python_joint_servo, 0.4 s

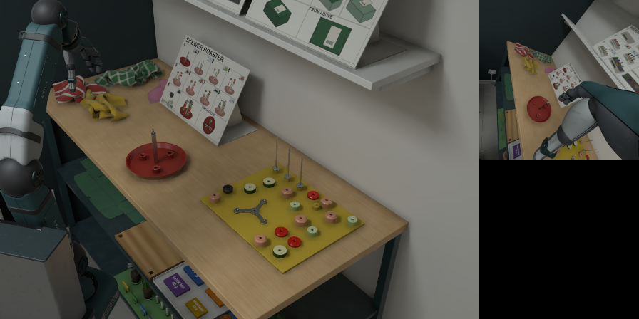R joints 0 -18 64 97 0, 334 16 463, 0 0 -100, 100 0 0, 96, tips 15 -12 123, 21 106 124, 4 106 125. Torso joints 460. Base. Camera -784 -696 1081, 79 21 -57, 25 -97 0
arm.servo_j([-0.003, -0.311, 1.114, 1.693, 0.002])
arm.gripper.move(0.096)
arm.move_thumb(0.015, -0.012, 0.123)
arm.move_index(0.021, 0.106, 0.124)
arm.move_middle(0.004, 0.106, 0.125)
torso.move(0.460)
base.move(0.000, 0.000, 0.000)

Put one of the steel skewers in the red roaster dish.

arm.servo_j([0.001, -0.311, 1.114, 1.693, -0.001])
base.move(0.000, 0.000, -0.224)
